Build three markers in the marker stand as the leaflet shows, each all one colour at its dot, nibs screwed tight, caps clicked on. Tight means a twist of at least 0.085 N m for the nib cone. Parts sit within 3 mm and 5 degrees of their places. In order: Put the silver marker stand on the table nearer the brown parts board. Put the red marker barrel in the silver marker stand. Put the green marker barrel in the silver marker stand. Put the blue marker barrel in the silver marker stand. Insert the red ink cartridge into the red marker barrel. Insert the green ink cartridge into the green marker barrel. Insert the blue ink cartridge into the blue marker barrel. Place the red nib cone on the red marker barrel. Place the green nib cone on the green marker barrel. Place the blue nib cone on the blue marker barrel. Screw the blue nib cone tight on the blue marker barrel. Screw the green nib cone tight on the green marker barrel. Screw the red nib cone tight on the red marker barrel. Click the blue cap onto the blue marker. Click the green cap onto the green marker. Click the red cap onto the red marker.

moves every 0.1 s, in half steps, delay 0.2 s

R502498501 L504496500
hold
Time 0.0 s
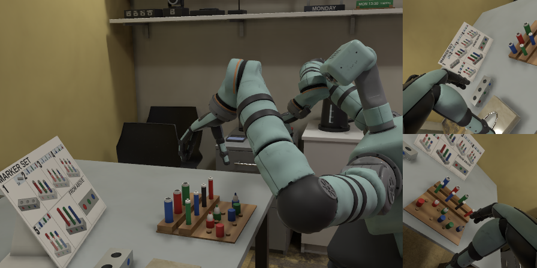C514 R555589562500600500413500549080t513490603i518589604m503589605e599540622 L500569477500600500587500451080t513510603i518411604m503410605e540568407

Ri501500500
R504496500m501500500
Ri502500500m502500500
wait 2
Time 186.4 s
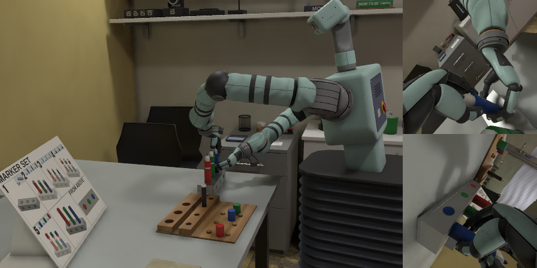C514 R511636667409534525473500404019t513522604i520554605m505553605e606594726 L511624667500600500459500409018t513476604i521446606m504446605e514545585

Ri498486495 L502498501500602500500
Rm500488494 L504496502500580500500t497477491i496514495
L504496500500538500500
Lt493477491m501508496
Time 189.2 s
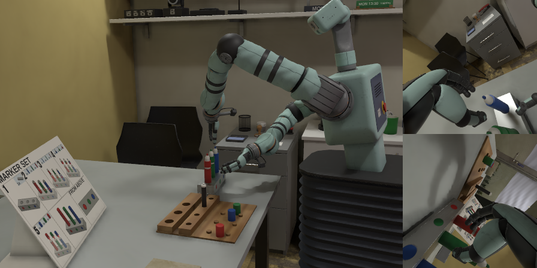C514 R518633650408534519480500402044t513511604i520567606m505568605e602594723 L508608660500600501515500401038t513486605i520435605m505435605e526512585

L495498477497488501500
R502498501
hold
hold
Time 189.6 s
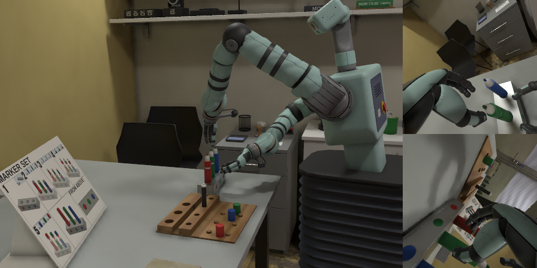C514 R518633650408534519480500402044t513511604i520567606m505568605e602594723 L506607653500600500528500404038t513486605i520435605m505435605e529508585

hold
R480502503 L504496500500508500500
R459508507 L504500500500516500500
R453510506 L501518498500512500500
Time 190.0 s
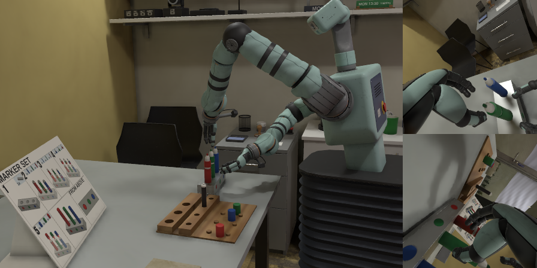C514 R517633651408534519480500402044t513511604i520567606m505568605e602594723 L506607653500600500527500404038t513486605i520435605m505435605e529508585

R458508507 L502534496
R477504505 L505542498500502500500
L506542501
L504538500
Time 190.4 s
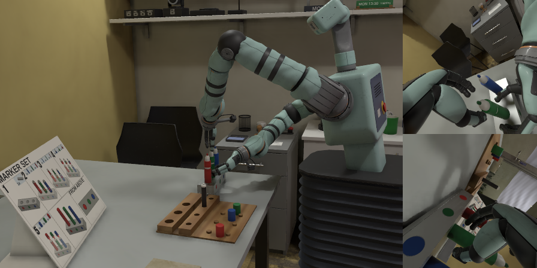C514 R507636652408534519480500402044t513511604i520567606m505568605e598595719 L506615653500600500519500402038t513486605i520435605m505435605e524515584

R503496499 L503534499e485532510
L503520499e489524503
hold
hold
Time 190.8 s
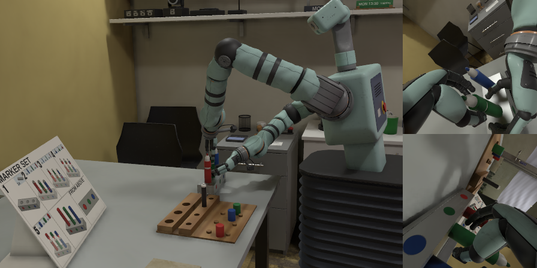C514 R507636652408534519480500402044t513511604i520567606m505568605e598595719 L507622653500600500519500402038t513486605i520435605m505435605e522520586

hold
hold
L503498499
L504498500500524500500
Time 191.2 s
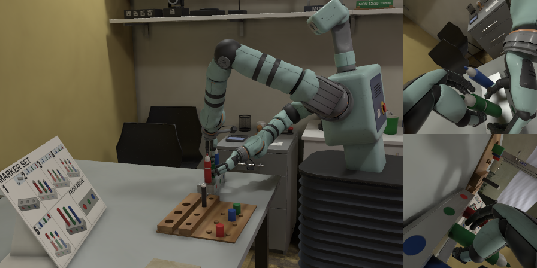C514 R507636652408534519480500402044t513511604i520567606m505568605e598595719 L507622653500600500519500402038t513486605i520435605m505435605e522520586

L505498503500566500500
L499498497500568500500
L493496492502534501500
hold
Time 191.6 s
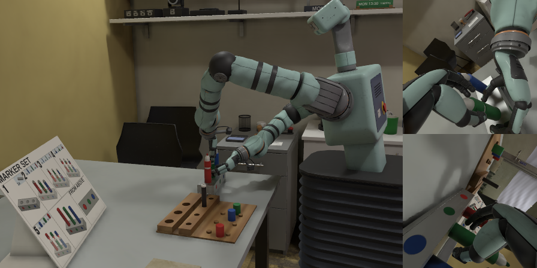C514 R507636652408535519480500402044t513511604i520567606m505568605e598595719 L507622653500600499484499401038t513486605i520435605m505435605e516533575

hold
hold
hold
Rt500503500i500497499m500497500 Lt500497500i500503500m500503500
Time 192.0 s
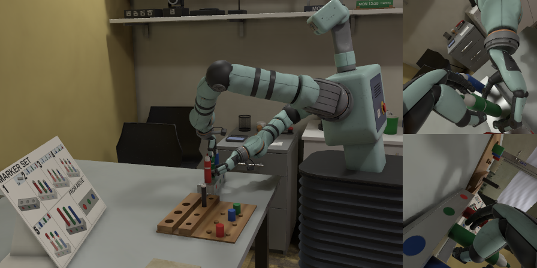C514 R507636652408534519480500402044t513511604i520567606m505568605e598595719 L507622653500600500481500402038t513486605i520435605m505435605e515535573

Rt500505500i500495499m500495500 Lt500495500i500505500m500505500
Ri500495500 Lt500495500i500505500m500505500
Rt500505500i500496500m500495500 Lt500495500i500505500m500505500
Ri500496500m500495500 Lt500496500i500505500m500505500
